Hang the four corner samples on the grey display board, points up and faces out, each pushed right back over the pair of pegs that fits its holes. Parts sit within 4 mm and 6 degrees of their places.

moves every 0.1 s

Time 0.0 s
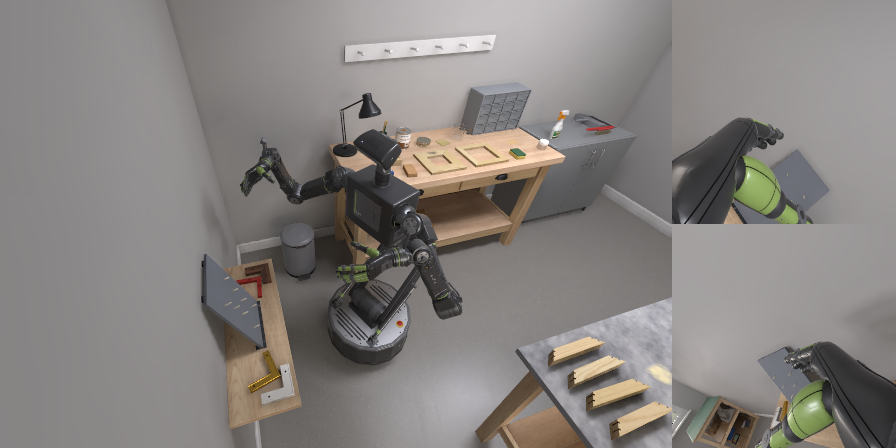C541 R422691526540511409408509461096t515488623i521606624m504606625r487607622l472604602e450755598 L509683418408508540540499592096t515512623i521394624m504394625r487393622l472396602e601746418

R501499501 L501499501
B501503496
B505512487
B511525475
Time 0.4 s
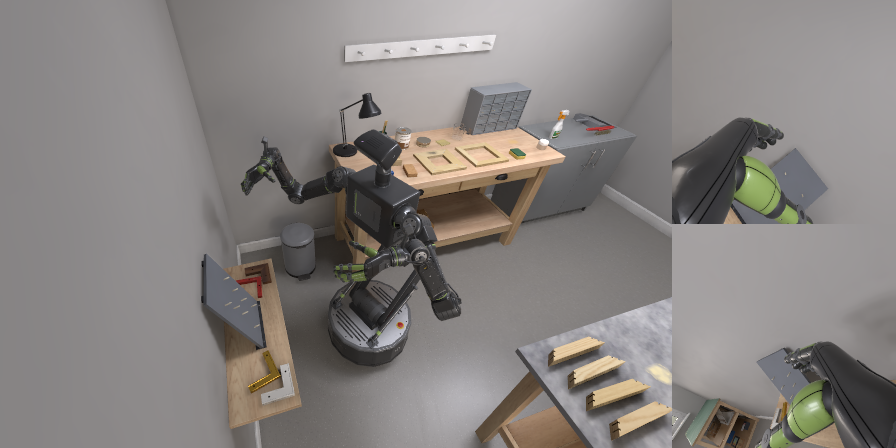C541 R422691528537511408407509463096t515488623i521606624m504606625r487607622l472604602e452755597 L507682418410508542542499591096t515512623i521394624m504394625r487393622l472396602e600746415

B517536463
B522545453
R500499495 B525551446
B527554442
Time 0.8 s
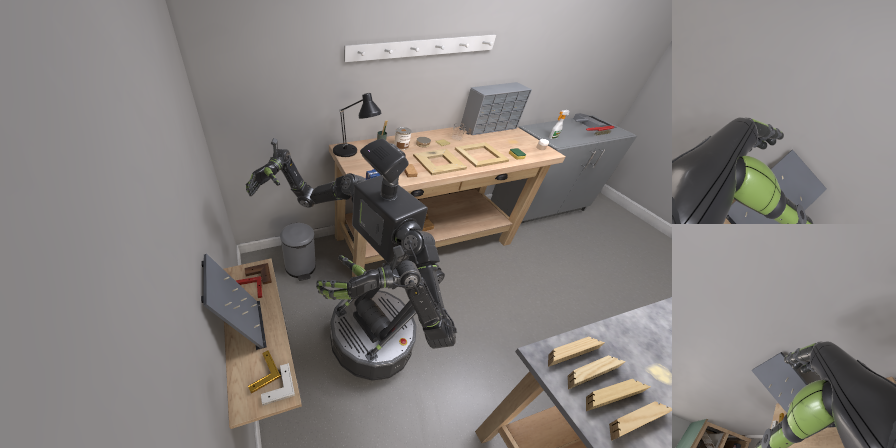C541 R428690523523512403403508477096t515488623i521606624m504606625r487607622l472604602e465754590 L495683401417508555555499584096t515512623i521394624m504394625r487393622l472396602e588746390

B527555441
B526553443
B524549448
B520542456
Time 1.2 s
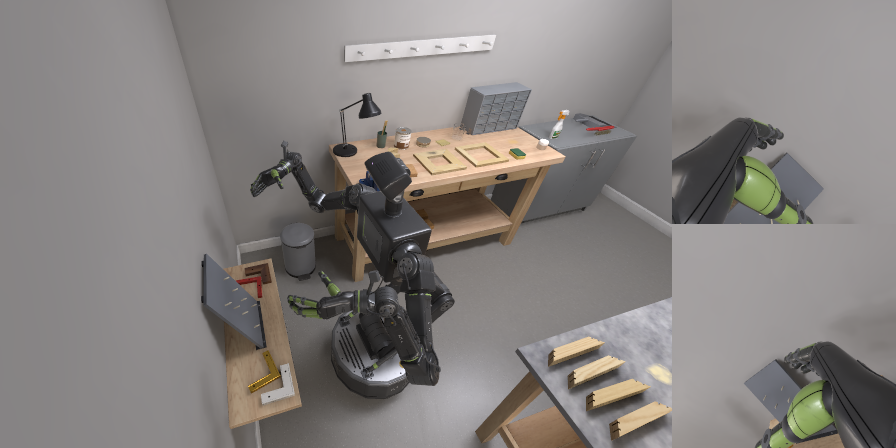C541 R432691519507512401401509494096t515488623i521606624m504606625r487607622l472604602e480755580 L478683388427508568568499573096t515512623i521394624m504394625r487393622l472396602e567746361

B515532466
B510521478
B504509490
hold
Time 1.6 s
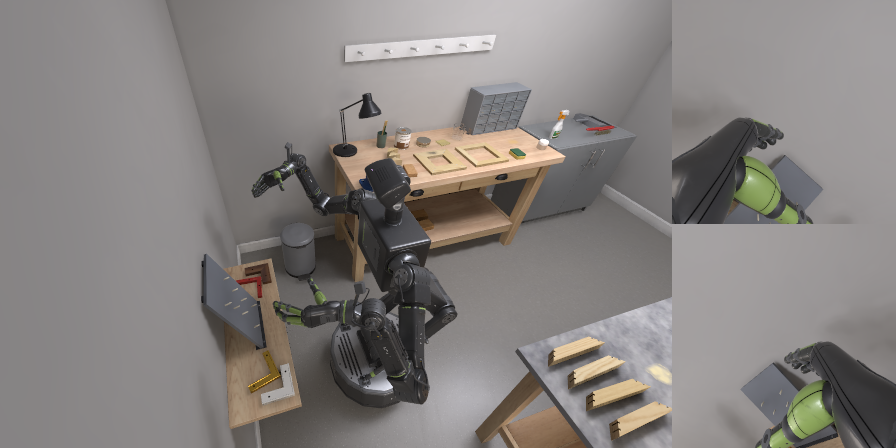C541 R433691518501512401400509500096t515488623i521606624m504606625r487607622l472604602e487755574 L472683385431508572572499569096t515512623i521394624m504394625r487393622l472396602e557745350

hold
hold
hold
hold
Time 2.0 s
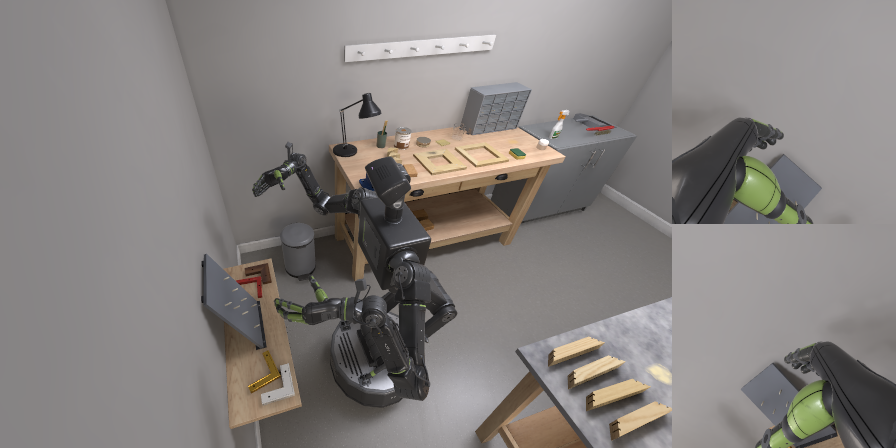C541 R433691519502511401400509499096t515488623i521606624m504606625r487607622l472604602e486755574 L472683386431508572572499569096t515512623i521394624m504394625r487393622l472396602e557746350

hold
hold
hold
hold
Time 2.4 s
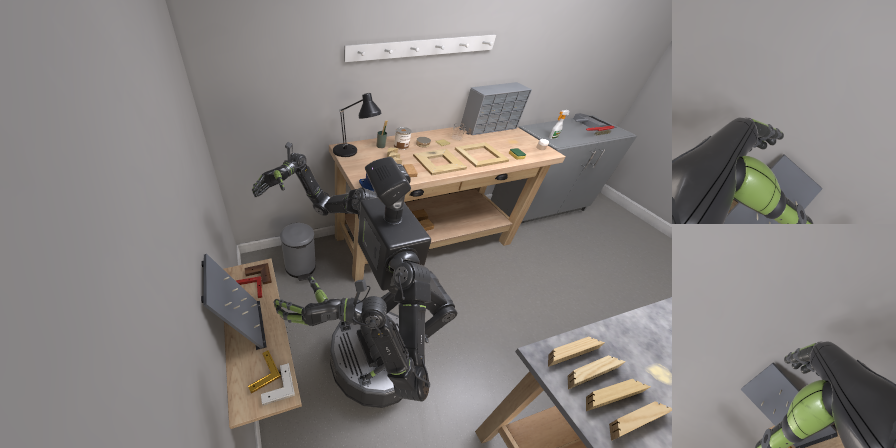C541 R433691519502511401400509499096t515488623i521606624m504606625r487607622l472604602e486755574 L472683386431508572572499569096t515512623i521394624m504394625r487393622l472396602e557746350

Li498500500m500512501r500507501l500501500
Li496500500m500543488r500533498l502518507
Li495500500m501558464r502561474l505549500
Lm502544455r502555453l507562474
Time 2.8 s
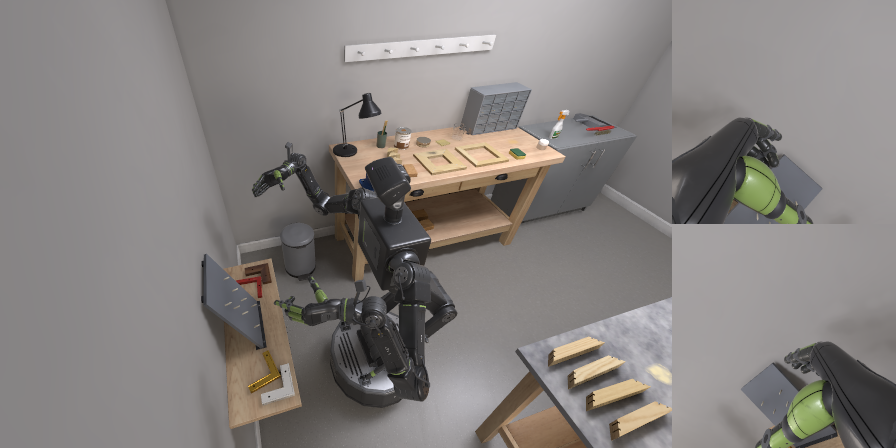C541 R433691519502511401400509499096t515488623i521606624m504606625r487607622l472604602e486755574 L472683385431508572572499569077t515512623i517395624m505446602r486444609l473432608e557746350

Li498500500m502520465r504531452l505544455
Lm501505485r502507473l503515461
Lm501502493l501500480
Lm500500495r500500495
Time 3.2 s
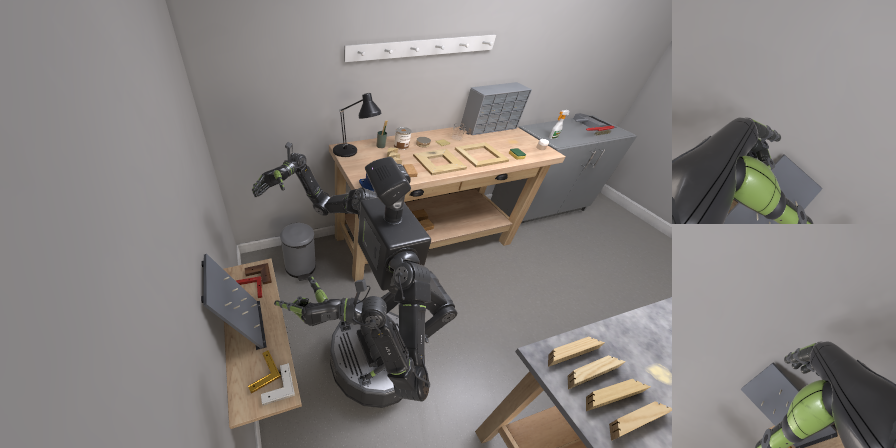C541 R433691519502511401400509499096t515488623i521606624m504606625r487607622l472604602e486755574 L472683385431508572572499569072t515512623i516395624m506457577r490460570l479461562e557746350

Lr500499495l501500496
R501498499499500500500 Lm500500499l500500498
R501496498497499500500
R501493496495499500500e500502498
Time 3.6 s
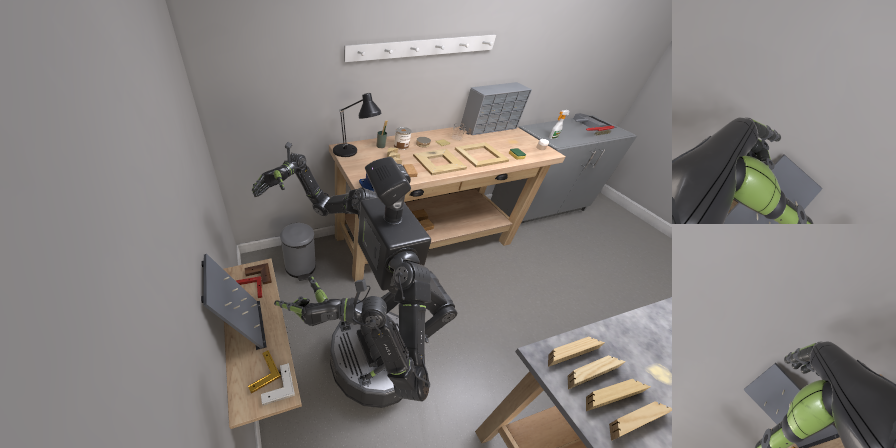C541 R433690518502508400400509498096t515488623i521606624m504606625r487607622l472604602e486755574 L472683386431508572572499569072t515512623i516395624m506456575r490459566l479461560e557746350

R502491494492499499500e501502499
R502489493490498498500e500504497
R502486492487497498500e499505495
R503483491485496498500e499505494
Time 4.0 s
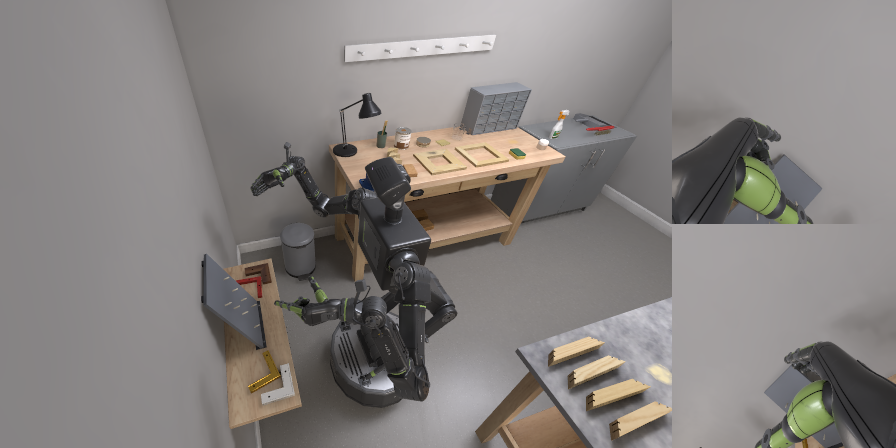C541 R434684515506491401401511493096t515488623i521606624m504606625r487607622l472604602e486756572 L472683386431508572572499569072t515512623i516395624m506456575r490459566l479461560e557746350

R504482491483495497500e500506493
R504479492480495496500e500507492
R505478493478494495500e500508491
R505477495476492494500e500509490
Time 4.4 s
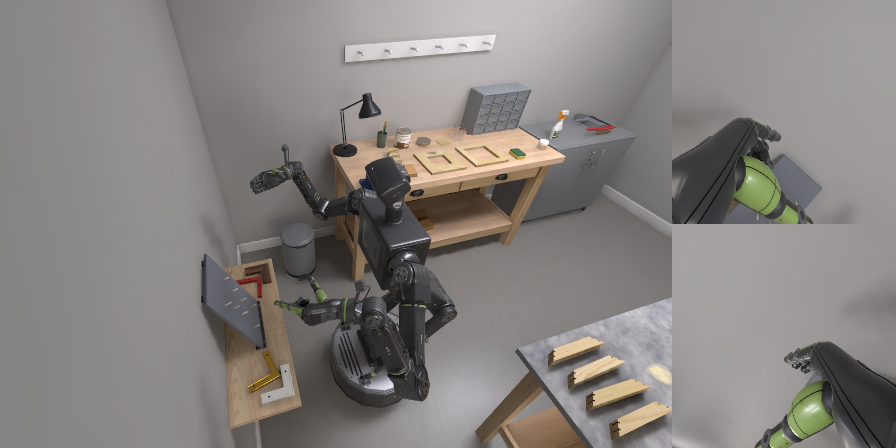C541 R435675512512466407402512483096t515488623i521606624m504606625r487607622l472604602e486759569 L472683385431508572572499569072t515512623i516395624m506456575r490459566l479461560e557746350

R505475499474491493500e500509489
R505475502472490492500e500509489
R505475505470488491500e500510488
R504477509468487490500e500510487
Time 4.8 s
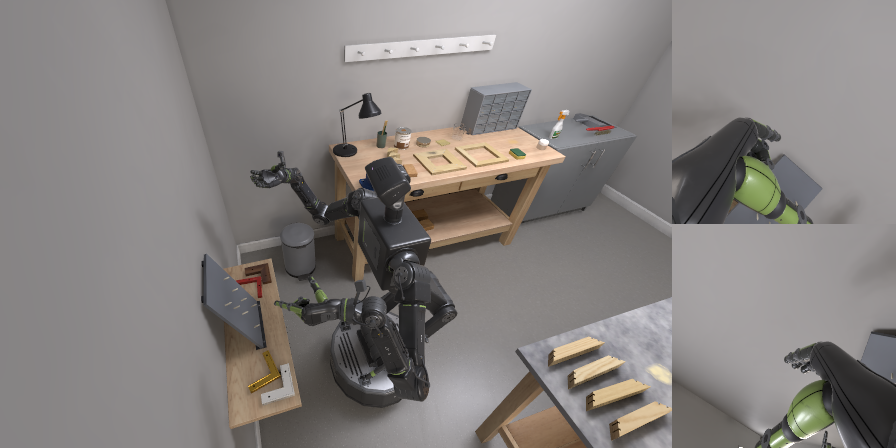C541 R438662514519425437409511459096t515488623i521606624m504606625r487607622l472604602e485763564 L472683385431508572572499569072t515512623i516395624m506456575r490459566l479461560e557746350

R502479513467485489500e501511486
R500483518466484488500e501510485
R497487522464482487500e502510484
R494493524463481487500e502511483
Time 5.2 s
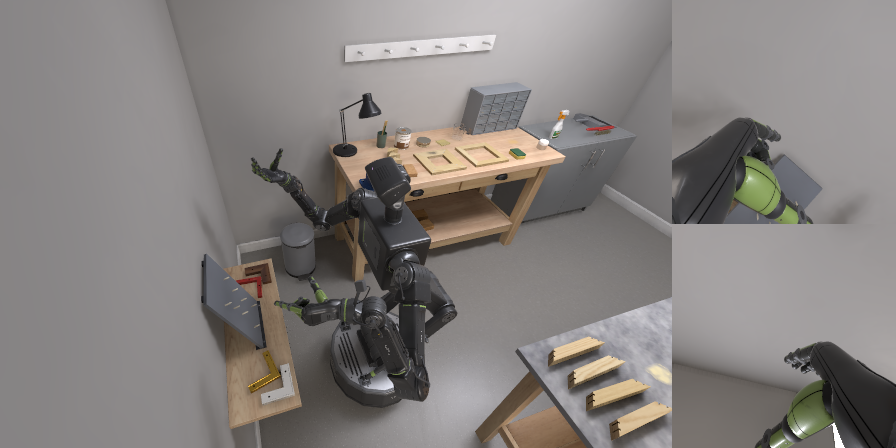C541 R437654524513402488425498434096t515488623i521606624m504606625r487607622l472604602e486767558 L472683385431508572572499569072t515512623i516395624m506456575r490459566l479461560e557746350

R491499526462480486500e502510483
R487506528460479486500
R484514527459478486500
R482522525459478486500e503510482
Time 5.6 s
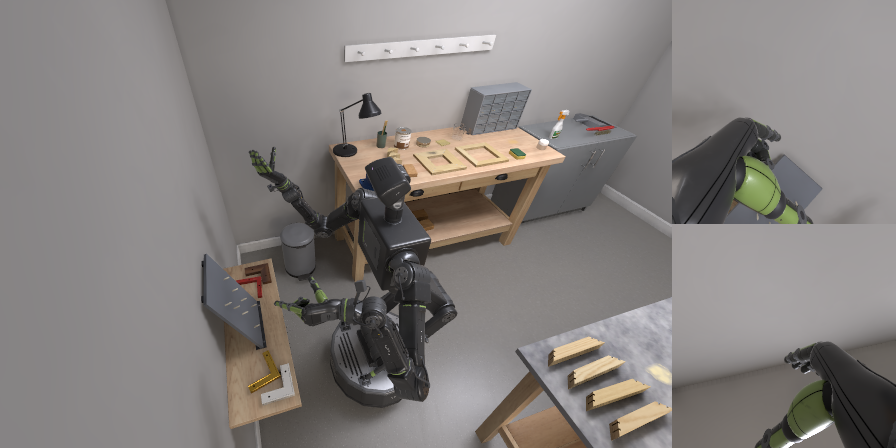C541 R429659538486413547446467423096t515488623i521606624m504606625r487607622l472604602e487771551 L472683385431508572572499569072t515512623i516395624m506456575r490459566l479461560e557746350

R480531522458479486500e504510480
R479538517457480486500e504509480
R479545512457480487500e504508480
R480552505456481487500e505508480
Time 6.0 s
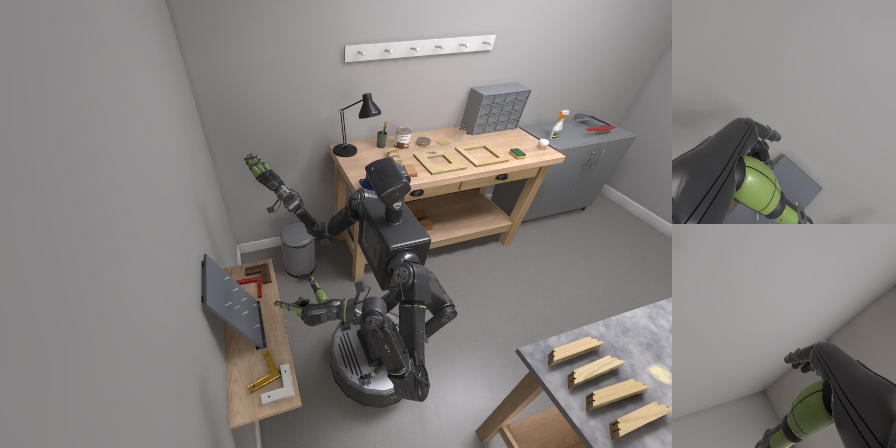C541 R418679545452462579458431441096t515488623i521606624m504606625r487607622l472604602e489775542 L472683385431508572572499569072t515512623i516395624m506456575r490459566l479461560e557746350

R481558497455483486500e505507480
R481563488454483485500e504505480
R480567478452484486500e503504481
R481564471453487489500e501502483
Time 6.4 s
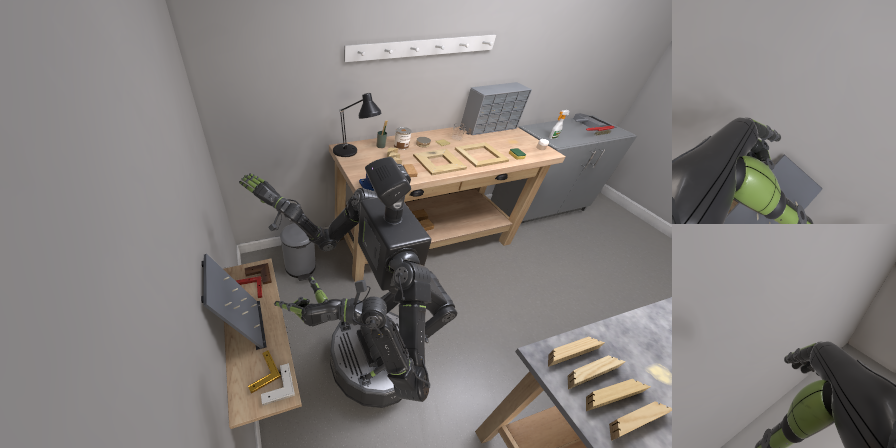C541 R409705540433520571453414480096t515488623i521606624m504606625r487607622l472604602e491778534 L472683385431508572572499569072t515512623i516395624m506456575r490459566l479461560e557746350

R483557468457491491500e499501485
R486551469460494492500e498500487
R489546470463497494500e498499489
R492542471466501495500e498499491
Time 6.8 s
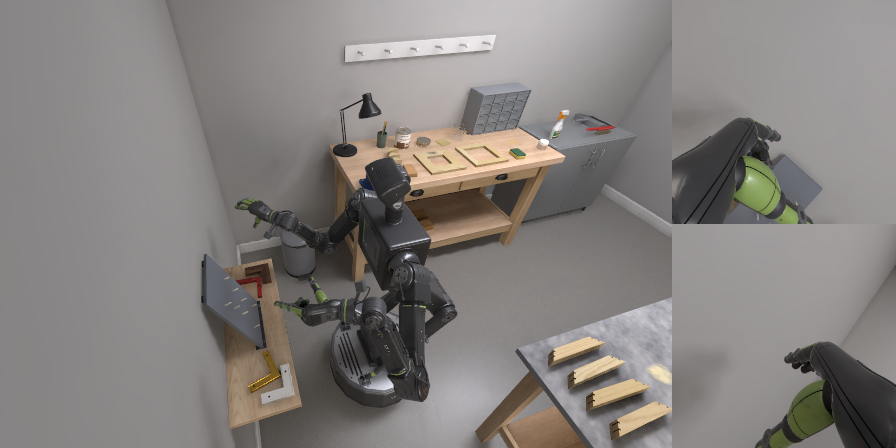C541 R402733522432565534443424531096t515488623i521606624m504606625r487607622l472604602e490778528 L472683385431508572572499569072t515512623i516395624m506456575r490459566l479461560e557746350

R495539473468503495500e497498491
R498535475470505495500e497498491
R501534476473507494500e498498491
R503531478475509495500e498498491
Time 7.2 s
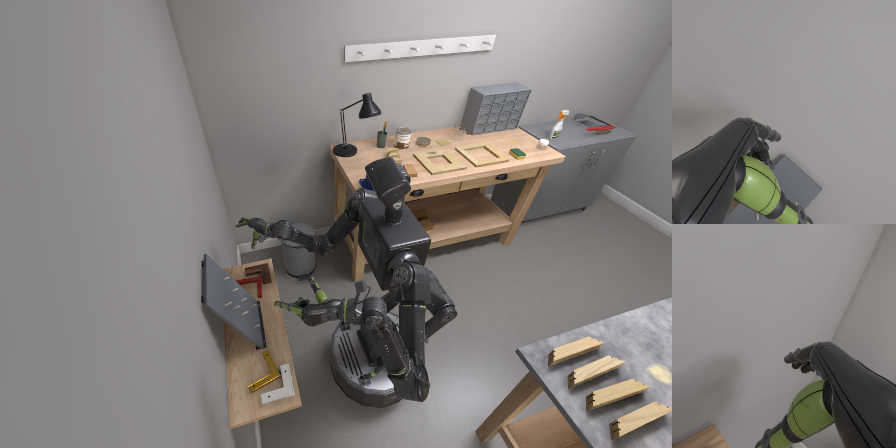C541 R401750510439579508443449564096t515488623i521606624m504606625r487607622l472604602e490778525 L472683385431508572572499569072t515512623i516395624m506456575r490459566l479461560e557746350

R504529481477510495500e498498492
R506526483480511495500e498498493
R507523485482512496500e498498493
R507521487484512497500e499499494
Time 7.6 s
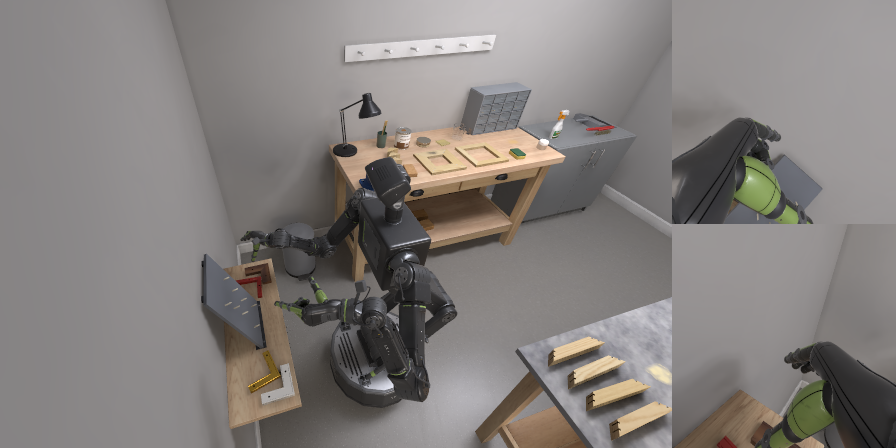C541 R403761502443582494454475585096t515488623i521606624m504606625r487607622l472604602e489777522 L472683385431508572572499569072t515512623i516395624m506456575r490459566l479461560e557746350

R508519489487511497500e499499495
R508517491489510497500e499499495
R507514492490510497500e499499495
R507512493491509498500e499498495
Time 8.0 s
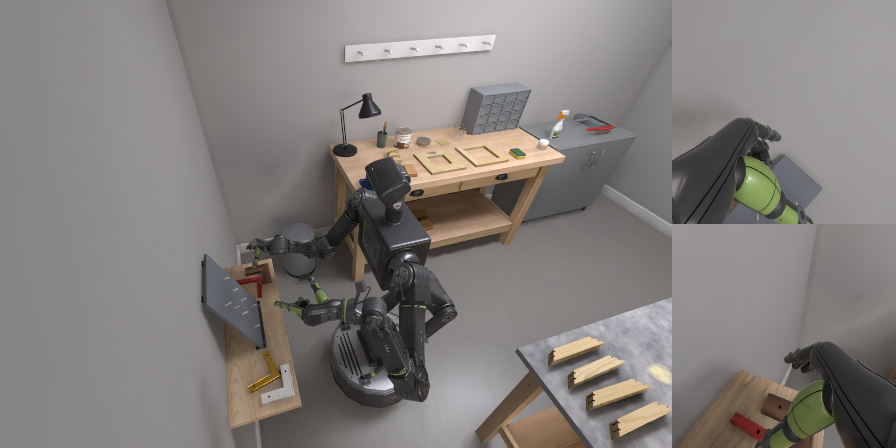C541 R406769497445583488467491594096t515488623i521606624m504606625r487607622l472604602e489777519 L472683385431508572572499569072t515512623i516395624m506456575r490459566l479461560e557746350

R507510495493508498500e499499496
R506508497495507498500e499499497
R504506498496506499500e499499498
R503504499497504499500e500499498
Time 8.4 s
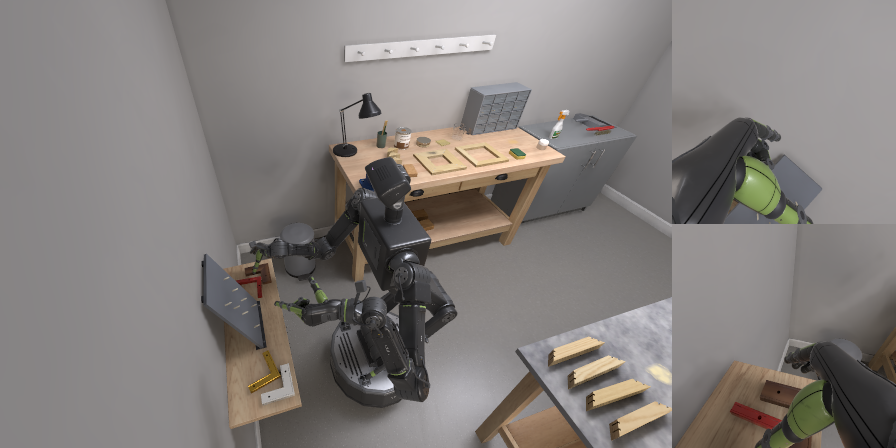C541 R408772495445583488476498597096t515488623i521606624m504606625r487607622l472604602e489777518 L472683385431508572572499569072t515512623i516395624m506456575r490459566l479461560e557745350

R503502499498502499500e500500499
R502500500499501500500
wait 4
R501499502
hold
R501499502
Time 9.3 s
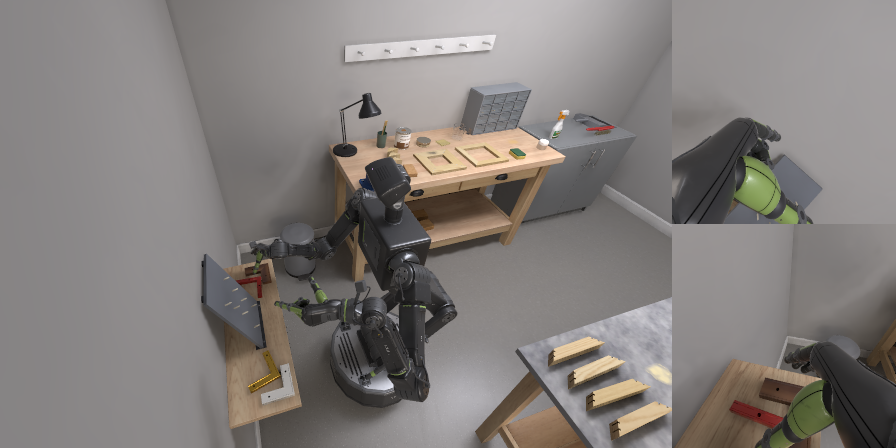C541 R409773495445583487478500597096t515488623i521606624m504606625r487607622l472604602e489777518 L472683385431508572572499569072t515512623i516395624m506456575r490459566l479461560e557746350

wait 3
Ri499500500m500495500r500499500
Ri497500500m500471496r500482501l500494503
Ri496500500m501446477r501452490l503467506
Ri495500500m502447460r502438461l507440489
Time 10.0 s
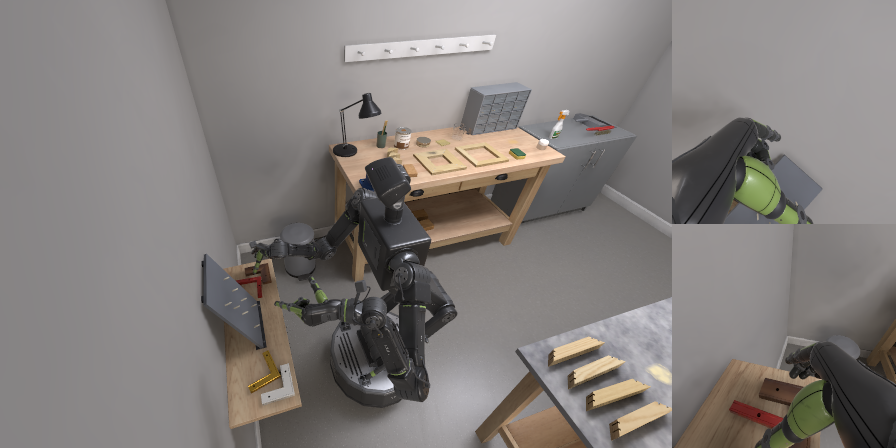C541 R409773495445583487478500597088t515488623i518606624m504575620r488585622l473594607e489777518 L472683385431508572572499569072t515512623i516395624m506456575r490459566l479461560e557746350

Rm502469455r502456449l507443460
Rm501490471r502482460l503470455
Rr501497483l500496471
Rr500500496l500502489
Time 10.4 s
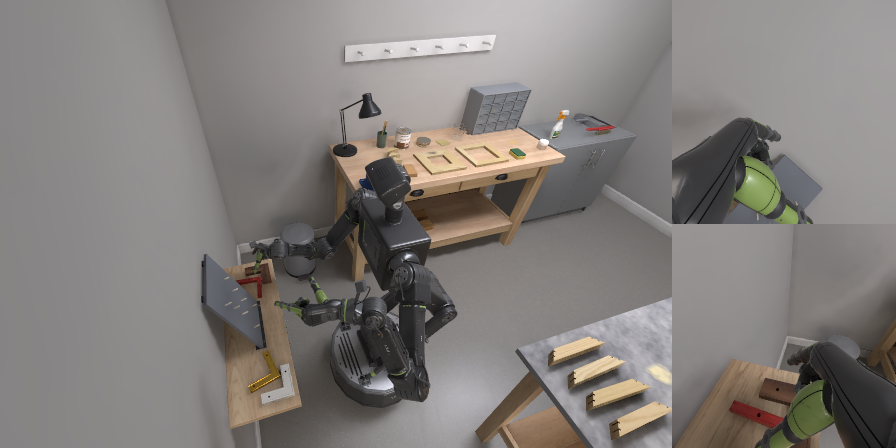C541 R409773495445583487478500597072t515488623i515605624m506544575r490540571l478539564e489777518 L472683385431508572572499569072t515512623i516395624m506456575r490459566l479461560e557746350

Rr500500495l501500495
hold
Rr500500498
Rr500500499
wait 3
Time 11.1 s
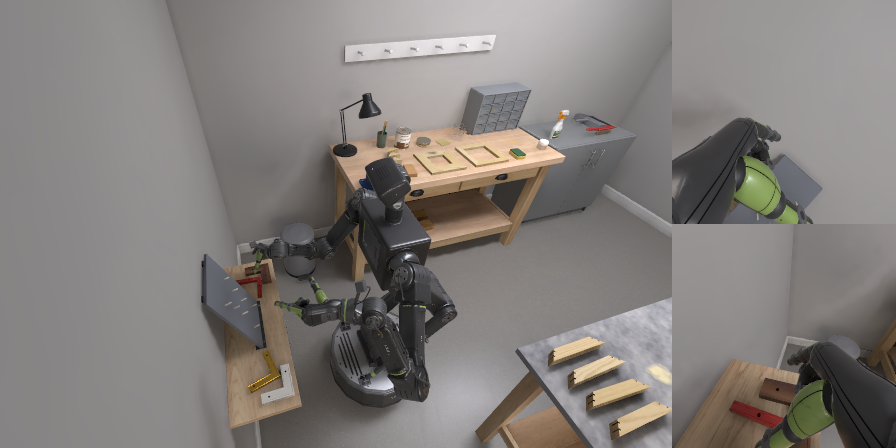C541 R409773495445583487478500597072t515488623i515605624m506544575r490540566l479539559e489777518 L472683385431508572572499569072t515512623i516395624m506456575r490459566l479461560e557746350

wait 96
R500500501t500501501i500498501 L500499501t500499500i500501500
R500505501t500512502i500483502 L497503496501498499500t500488501i500511501
R499513500t500512501 L492507490502495498500t500488501i500512501
R497523498500501500500t500513501i500487500 L484514481503492497500t500485501i500515501
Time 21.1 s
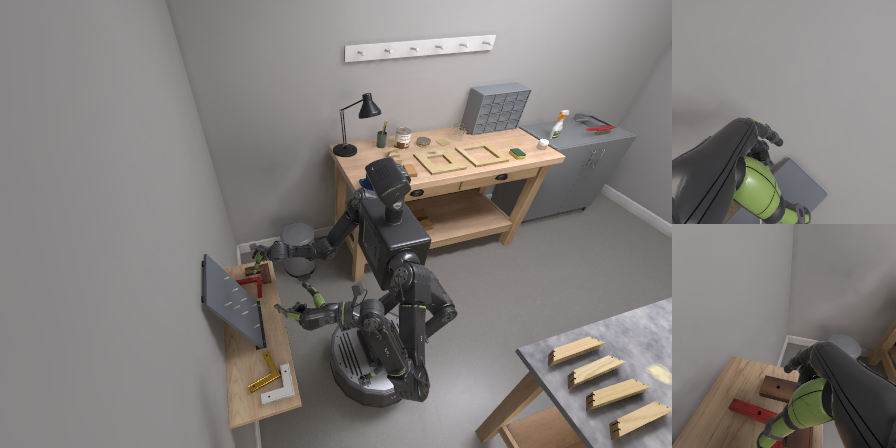C541 R408777495445583488478500598055t515497624i515589626m506544575r490540566l479539559e490777518 L469686382428508568568496573055t515501624i516406625m506456575r490459566l479461560e557746351

R495529497t500508500i500491499 L478520473504489497500t500487500i500514500
R496524497500501500500i500489500 L476525469505487496500t500487500i500514500
R498516499t500503498i500488500 L475528470506486494500t500487500i500512500
R499508500t500509499i500489500 L476531472505485493500t500497500i500502500
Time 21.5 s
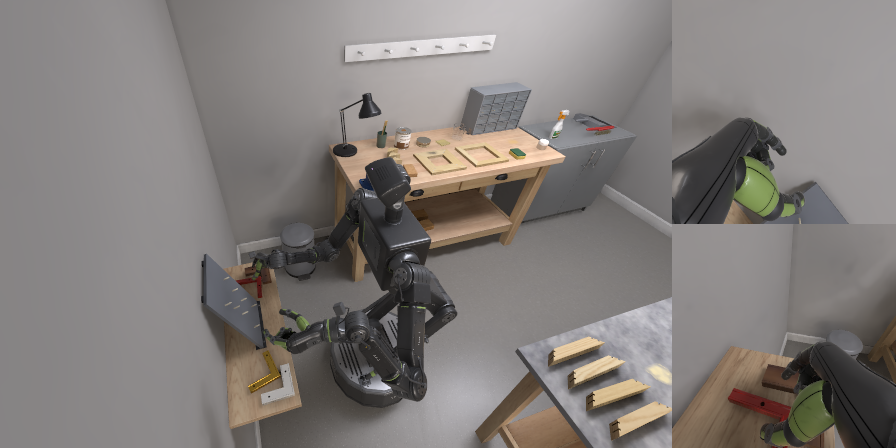C541 R406787493445583488479500598040t515505624i515577625m506544575r490540566l479539559e493779517 L458698367416509554552485584031t515486624i516422625m506456575r490459566l479461560e556750353

Rt500511500i500495500 L477534474505485492500t500494500i500506500m500500498r500500499l500500499
Rt500512500i500496500 L479538477505486491500t500498500i500503500m500500499r500501500l501500500
R501499501t500511500 L480540479504486491500t500497500
Rt500501500i500495500m500500499 L481542483504486490500m500500501r500500501l500500501
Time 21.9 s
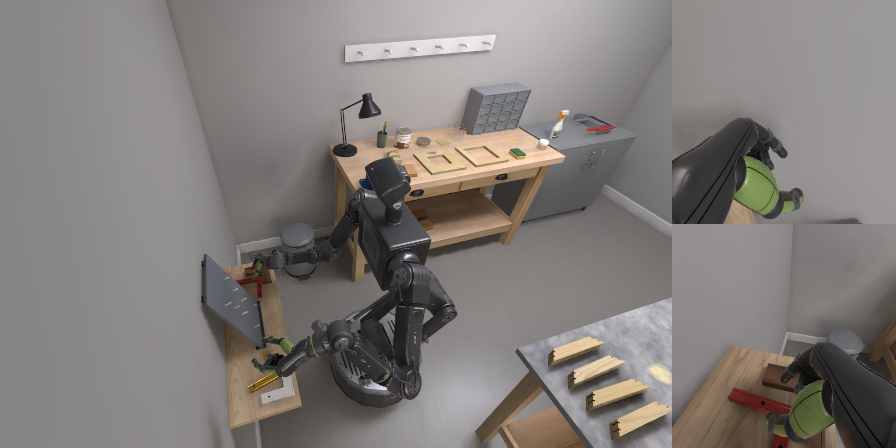C541 R406787493445583488479500598024t515519624i515572625m506544575r490540566l479539559e493779517 L448716356409518536531474591027t515483624i516425625m506456573r490460566l479461559e553755356

Rt500505499i500491498m500500497r500501498l500501499 L482544486504487489500t500494499i500507499m500500499r500500499l500500499
Rt500501500i500498500m501500500r500501500l500500501 L484545490503487488500t500498500i499500500m500500501r499500500l499500500
Rt500508499i500496499m501500500r500500499l500500499 L486546493503487488500t500495499i500504499m499500500l500500499
Rt500502501i500505501m500500502r500500501l500500501 L488547497502487487500t500501500i500497500m500500501r500500501l500500501e486509511
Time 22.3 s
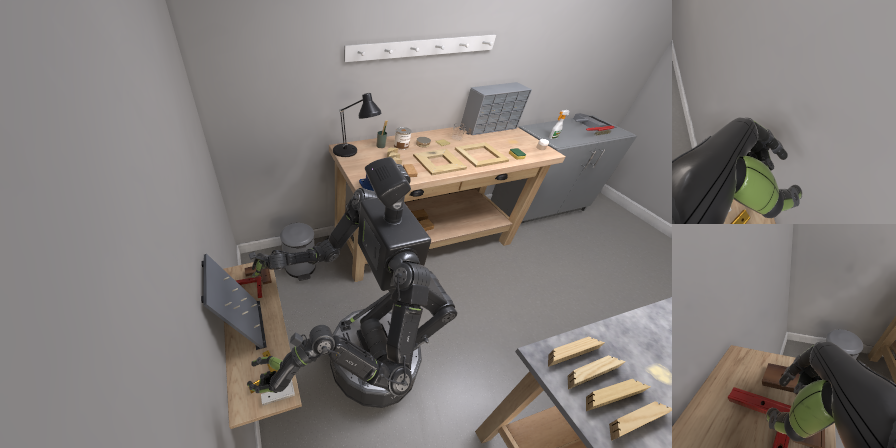C541 R406787493445583488479500598019t515522624i515568625m507543573r490540566l479539559e493779517 L441735351408531522511467594023t515480624i515428625m506457574r490460566l478461559e547760361

Rt500501500 L490548501502487486500e485508511
Rl500500501 L492547506501488486500
Rt500499500 L494546510500489485500
L496544514499489485500
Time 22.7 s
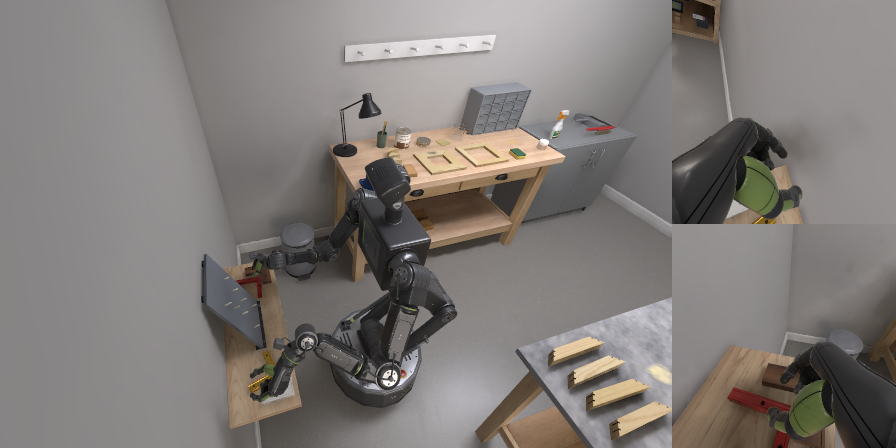C541 R406787493445583488479500598020t515522624i516571625m506544574r490540566l479539560e493779517 L438759353415553504484466593024t515480624i515426625m506456574r490460566l479461560e540763367

L498542518499489484500
L500539523498489484500e478506518
L502534527496490484500
L504530531495491484500
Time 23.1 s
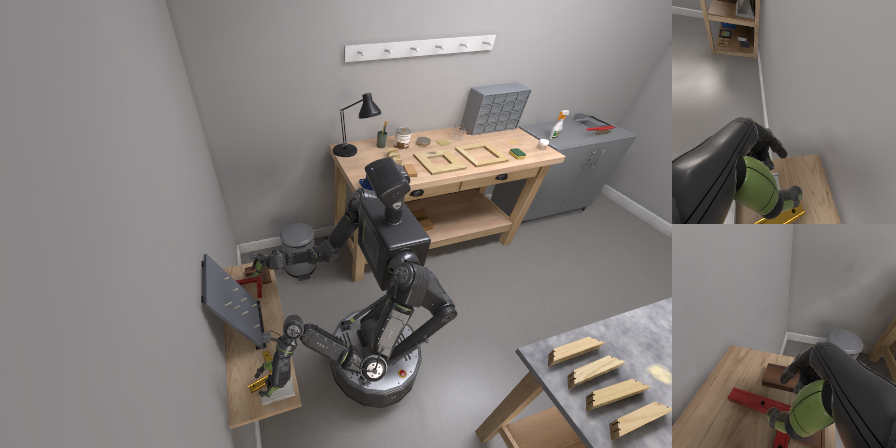C541 R406787493445583488479500598021t515522624i516571625m506544574r490540566l479539560e493780517 L439777363431571489463477590024t515480624i515426625m506456574r490460566l479461560e532767375

L504525534494491485500
L505520536493492486500
L505514535493493487500e479507534
L504507527495495491500e486515545
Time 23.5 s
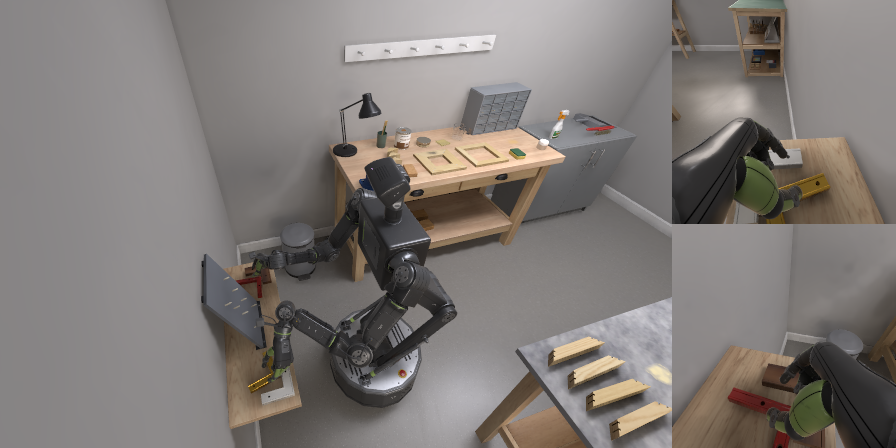C541 R406787493445583488479500598021t515522624i516571625m506544574r490540566l479539560e493779517 L441785377448581474450495586024t515480624i515426625m506456574r490460566l479461560e522769388

L504504518497497494500e494518548
L504503509498498496500e498512531
L503501503
hold
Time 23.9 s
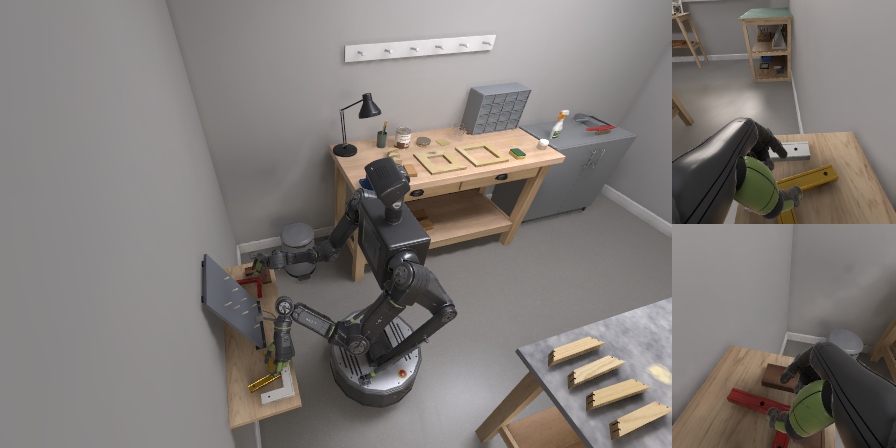C541 R406787493445583488479500598021t515522624i516571625m506544574r490540566l479539560e493780517 L443787380452583471448500585024t515480624i515426625m506456574r490460566l479461560e521775401

hold
hold
L500499501
hold
hold
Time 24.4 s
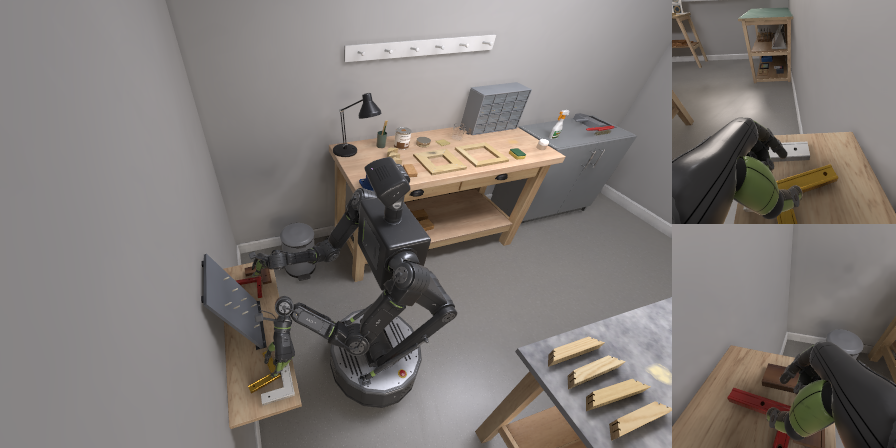C541 R406787493445583488479500598021t515522624i516571625m506544574r490540566l479539560e493780517 L442787380452583471448500585024t515480624i515426625m506456574r490460566l479461560e521775401

hold
L502498500
R501499500
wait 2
R499503499 L498503499
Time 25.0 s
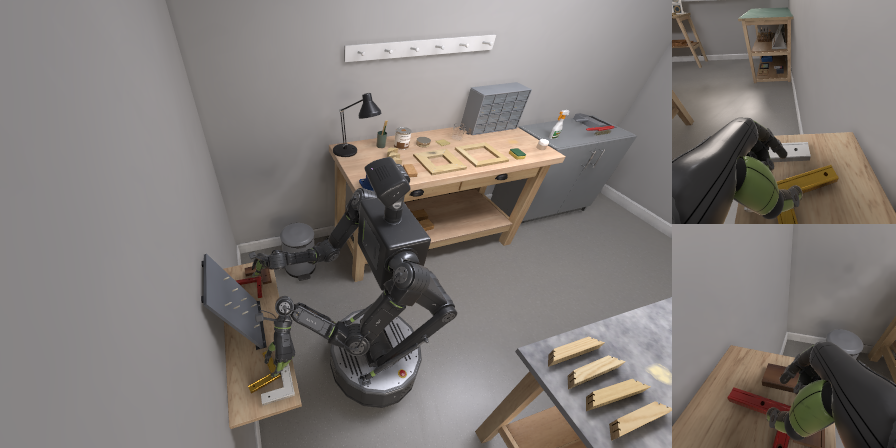C541 R406787493445583488479500598021t515522624i516571625m506544574r490540566l479539560e493780517 L443787380452583471448500585024t515480624i515426625m506456574r490460566l479461560e521775401

R496508499 L496509498
R493514498 L493517496500501500500
R492518498e498499501 L491522495
R494518498 L493522496499501500500
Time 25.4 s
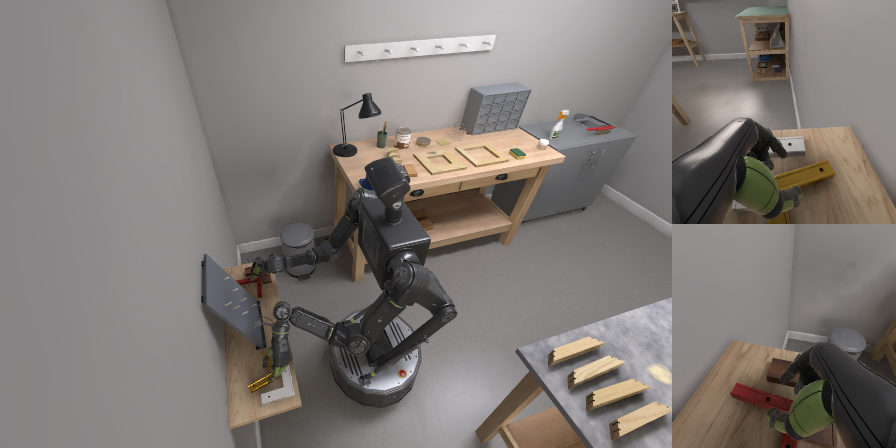C541 R403793492445583488479500598021t515522624i516571625m506544574r490540566l479539560e493779517 L440794378452583472449500586024t515480624i515426625m506456574r490460566l479461560e521775402

R497516499 L495520497
R500515499 L498517499500501500500
R501512500 L500513500
R501508501 L501509500
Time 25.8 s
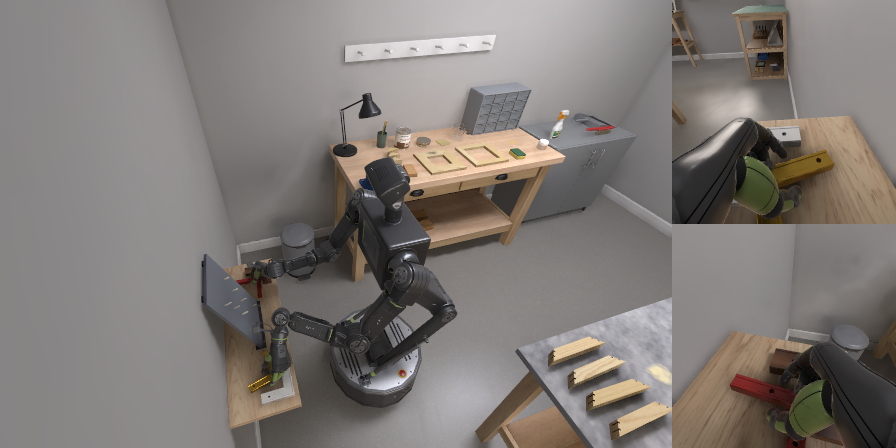C541 R402800492445583488479500598021t515522624i516571625m506544574r490540566l479539560e494780517 L438802378452583472450500586024t515480624i515426625m506456574r490460566l479461560e522776403

R501505501 L501506500
hold
hold
R501498500t500505500i499495500 L501498500t500495501i500503501
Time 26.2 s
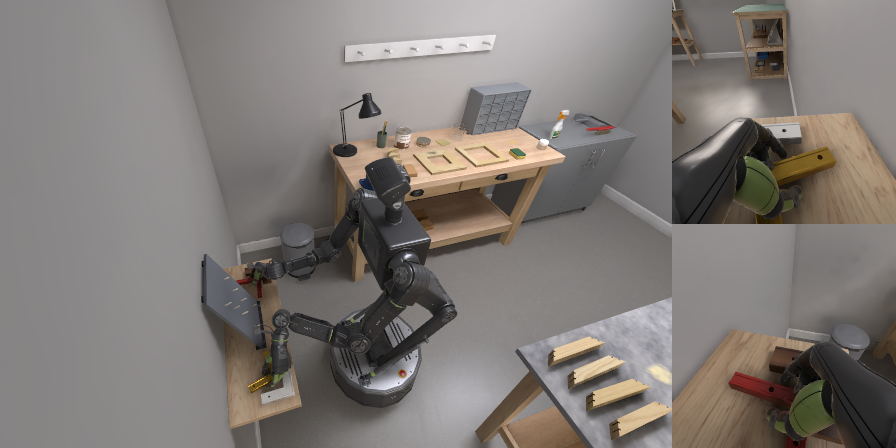C541 R402801492445583488479500598021t515522624i516571625m506544574r490540566l479539560e494780517 L438803377452583472450500586024t515480624i515426625m506456574r490460566l479461560e522776403

R501495500 L501496500
Rt500505500i500495500 L501496500t500495500i500504500
Rt500504500i501494500 Lt500495500i500506500
Rt500504500i501494500 Lt500495500i500506500
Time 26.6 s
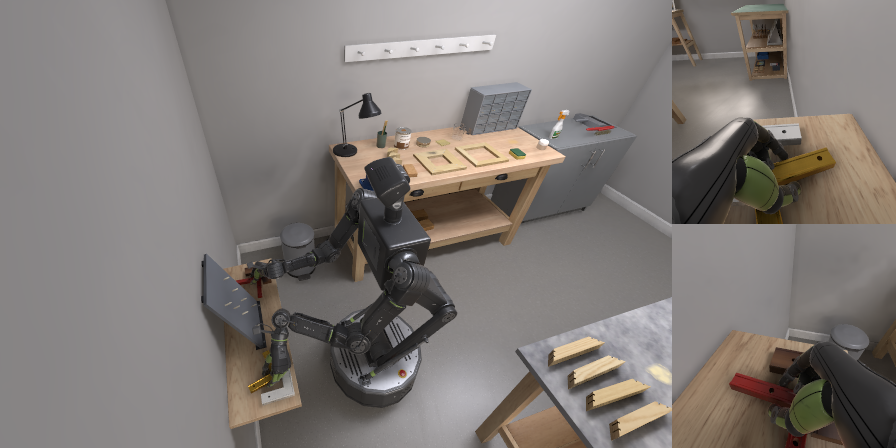C541 R402800492445583488479500598012t515528624i515566626m506544574r490540566l479539560e494780517 L438803377452583472450500586017t515475625i516430625m506456574r490460566l479461560e522776403

Rt500504500i500494500 Lt500496500
Rt500504500i500494500 Lt500495500i500506500
Rt500502499i500496499 Lt500497499i500504499
Rt500508498i501491497m500500498r500500498l500500498 Lt500492497i501509497m500500498r500499498l500500498
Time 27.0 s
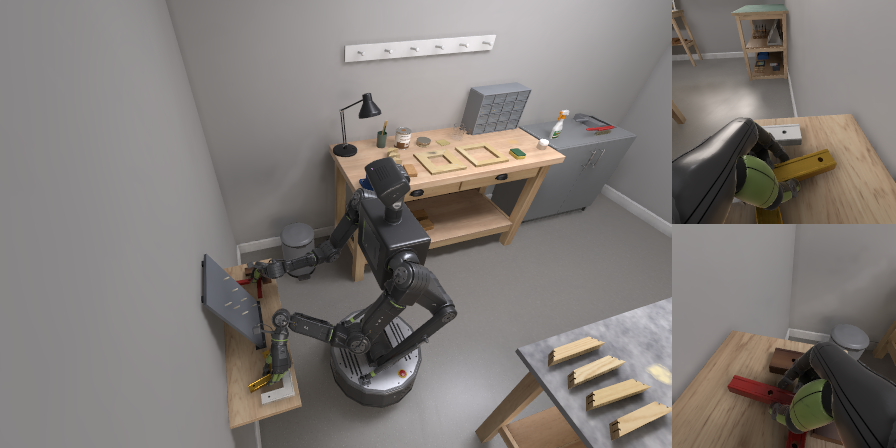C541 R402800492445583488479500598008t515529625i515561626m506544574r490540566l479539560e494780517 L438803377452583472450500586012t515472625i515434626m506456574r490460566l479461560e522776403

Rt501514496i502486495m500500497r500500497l501500497 Lt501487496i502514496m500500497r500500497
Rt501515495i502486495 Lt501485495i502515495m500500497r500500497l501500497
R501498501t501516495i502485495m500500497r500500497l501501497 L500498501t501485496i502514496m500500497r500500497
R501494501m500500497r500500497 L501494501m500500497r500500497l501499497
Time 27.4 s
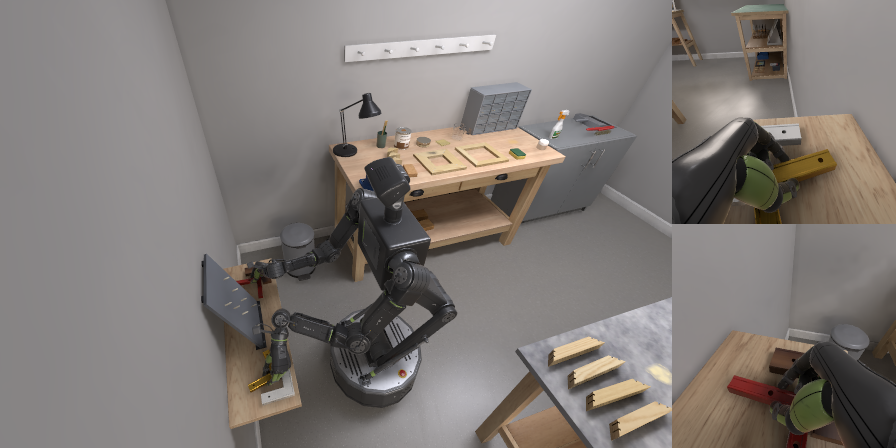C541 R402800492445583488479500598006t515531624i515560626m506544571r490540562l479540556e494780517 L438802378452583472450500586010t515471624i516436625m507456570r490460563l479461557e522776403

R501489500m500500497l500500498 L501488500m500500497r500500497
R501482500i503485495m500500497r500500497l500500498 L501482500m500500497r500500497l500500498
R501477500 L501478500m500500497r500500497l500500498e494494495
R500480500t502515496m500500497r500501497l500501498 L501481500
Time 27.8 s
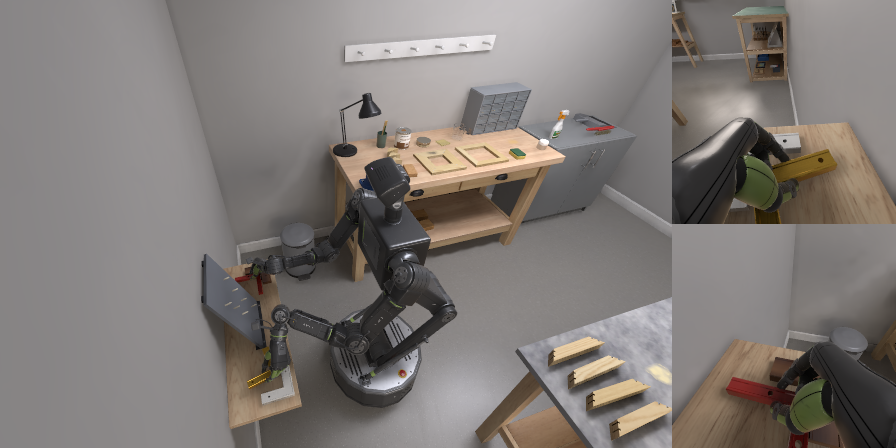C541 R402792492445583488479500598007t514531624i516560626m506544568r490540559l479540554e493779516 L438795377452583472449500586011t515471624i516436625m507456567r491460559l479460554e521775402

R500486500 L501486500t502485496m500500497r500499498l500499498
Rm500500497r500501498l500501498 L501493501
R501497501
Rt503515495m500501497r499501498 Lm500499498r499499498l500499499
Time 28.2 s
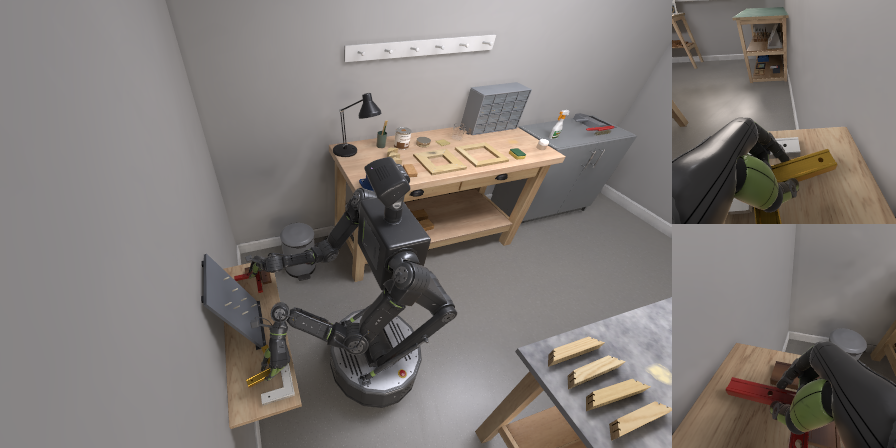C541 R402790492445583488479500598007t514531624i517560626m506544564r490541557l478541552e492778516 L438793377452583472450500586010t515471624i516435625m507456564r491459558l479459552e520774401

hold
L501498501
L501495503498502500500r500498499l500500499
L502490506496505500500
